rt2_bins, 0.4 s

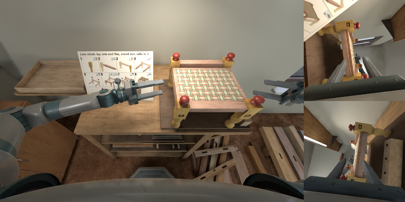R 521 -535 207, 27 96 0, 0 0 -100, 66. L 522 -42 208, 26 -97 0, 0 0 100, 66. Base. Head 0 54. Camera 126 -2 650, 58 0 -81, 0 -100 0

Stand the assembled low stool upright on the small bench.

0 127 126 129 128 128 128 124 127 130 130 128 128 128 124 128 128 128 128 128
